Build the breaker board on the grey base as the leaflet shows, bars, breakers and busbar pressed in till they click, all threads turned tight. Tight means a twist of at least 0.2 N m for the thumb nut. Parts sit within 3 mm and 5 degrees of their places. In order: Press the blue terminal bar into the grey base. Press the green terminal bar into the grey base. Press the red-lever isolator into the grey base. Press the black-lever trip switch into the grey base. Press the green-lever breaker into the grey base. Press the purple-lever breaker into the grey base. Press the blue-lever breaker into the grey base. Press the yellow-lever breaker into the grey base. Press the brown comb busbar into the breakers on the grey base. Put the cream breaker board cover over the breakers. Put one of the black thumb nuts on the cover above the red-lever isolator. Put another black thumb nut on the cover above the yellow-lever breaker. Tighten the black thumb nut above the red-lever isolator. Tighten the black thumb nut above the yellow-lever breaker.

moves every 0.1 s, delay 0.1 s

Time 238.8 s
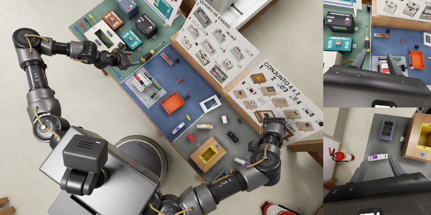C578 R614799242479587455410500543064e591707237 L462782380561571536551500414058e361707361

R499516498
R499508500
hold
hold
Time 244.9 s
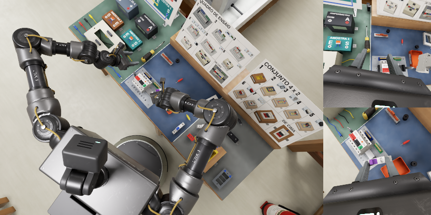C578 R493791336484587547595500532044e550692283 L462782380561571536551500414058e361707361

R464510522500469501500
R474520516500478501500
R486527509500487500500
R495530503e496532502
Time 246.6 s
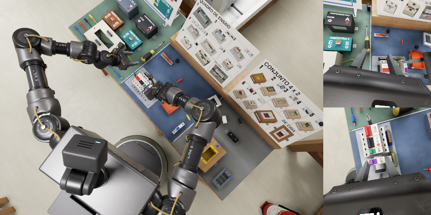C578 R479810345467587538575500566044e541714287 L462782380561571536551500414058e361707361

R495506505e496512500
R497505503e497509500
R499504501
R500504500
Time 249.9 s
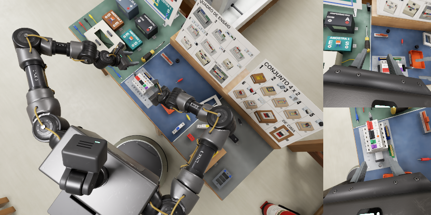C578 R488802334465584540575500566061e558709278 L462782380561571536551500414058e361707361

R533495456503499503500
R533496456503499503500
R534496455503500503503
R534495455503500503500e540510441
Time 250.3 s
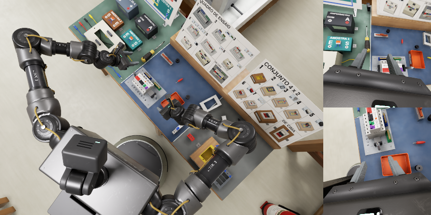C578 R501800316461581544575500566061e576709262 L461782380561570536551500414058e361707361

R535495455503500503500e538511434
R534495455503500503500e533509431
R533495456503500503500e527504431
R530497459502499503500e521509429
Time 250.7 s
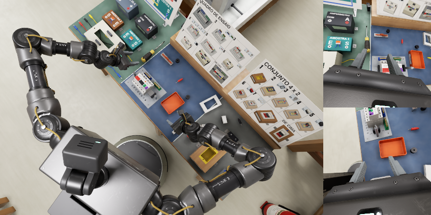C578 R515798298459577548575500566064e591712237 L462782380561571536551500414058e361707361

R527501464502499503500
R518510476
R509518489501500501500
R501522499
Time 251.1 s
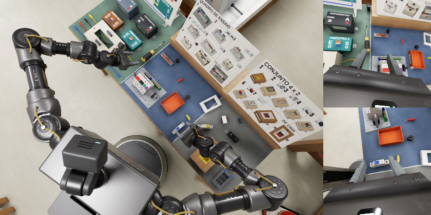C578 R525799284455574550575500567064e597717212 L462782380561570536551500414058e361707361

R498520503
R498513503
R499506501
hold
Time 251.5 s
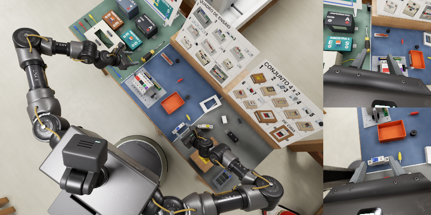C578 R525806284455574550575500567064e596721213 L462782380561571536551500414058e361707361

hold
hold
hold
R498506501500501500500
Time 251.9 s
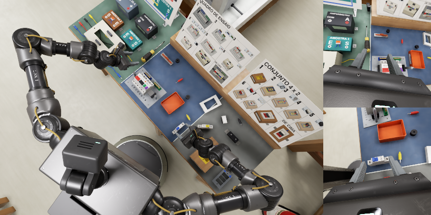C578 R525806284455574550575500567064e596721213 L462782380561571536551500414058e361707361

R496512502
R495517503500501499500
R496518504
R496519504
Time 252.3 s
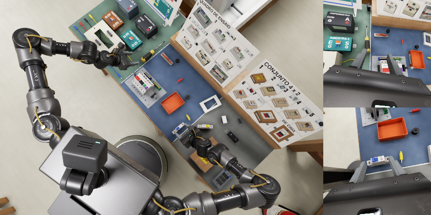C578 R524810285456574550575500566064e595725215 L462782380561571536551500414058e361707361

R496517504
R497510503
hold
hold
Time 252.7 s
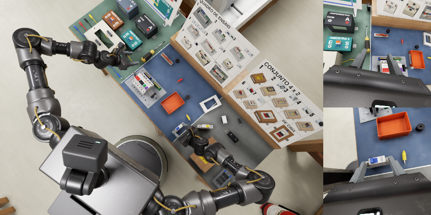C578 R522816286456575550575500566064e593730217 L462782380561571536551500414058e361707361

R500500500500500500468
hold
hold
hold
hold
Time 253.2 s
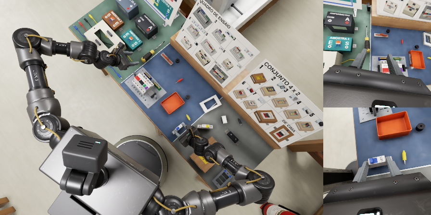C578 R522816287456575550575500566044e593730217 L462782380561571536551500414058e361707361

hold
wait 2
R500486500
R500472500e505479501
R498456503
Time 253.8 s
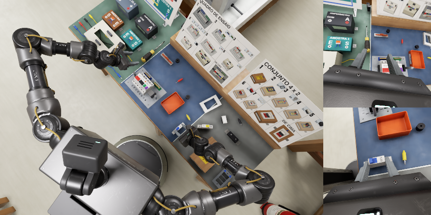C578 R522813287456575551576500566044e594726217 L462782380561571536551500414058e361707361

R495450506
R488454515
R482464524
R474479535
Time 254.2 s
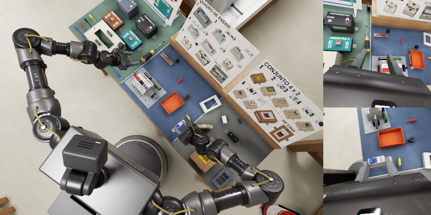C578 R519796290457575551576499566044e595715223 L462782380561570536551500414058e361707361

R469489543e481491558
R466497547e475495562
R465498548
R466499546
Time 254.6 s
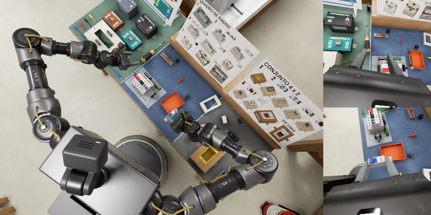C578 R509792305456575550575500566044e589712241 L462782380561571536551500414058e361707361

R466499545
R466499546
R466500546500500500500e464499543
R467501546
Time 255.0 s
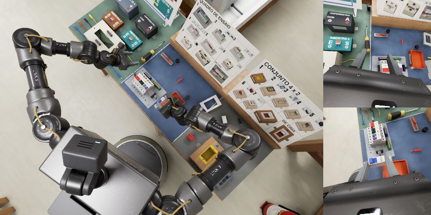C578 R496792323456575550575500566044e577713260 L462782380561571536551500414058e361707361

R469504543
R477511531
R487518517
R496523505
